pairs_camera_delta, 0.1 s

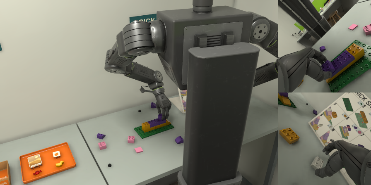R 461 80 1483, 3 89 46, -66 -33 67, 55, tips 12 6 104, 20 73 105, 6 73 105, -8 34 55, -18 33 49. L 120 122 1385, 5 88 47, -46 -40 79, 26, tips 12 -19 104, 20 -57 105, 4 -57 105, -8 -35 47, -18 -35 43. Base. Camera 817, -3 -89 -46

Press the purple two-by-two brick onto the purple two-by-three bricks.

R: position x=+0 y=+0 z=+0 grip=+1 thumb thumb_x=+0 thumb_y=-1 thumb_z=+0 index index_x=+0 index_y=+0 index_z=+0 middle middle_x=+0 middle_y=+1 middle_z=+0 ring ring_x=+0 ring_y=+1 ring_z=+0 little little_x=+0 little_y=+0 little_z=+0 | L: position x=+0 y=+9 z=+4 grip=-15 thumb thumb_x=+3 thumb_y=-31 thumb_z=-12 index index_x=-2 index_y=+16 index_z=-5 middle middle_x=+0 middle_y=+16 middle_z=-6 ring ring_x=+0 ring_y=+1 ring_z=+0 little little_x=+0 little_y=+0 little_z=+0 | base forward=+0 left=+0 turn_left=+0.0
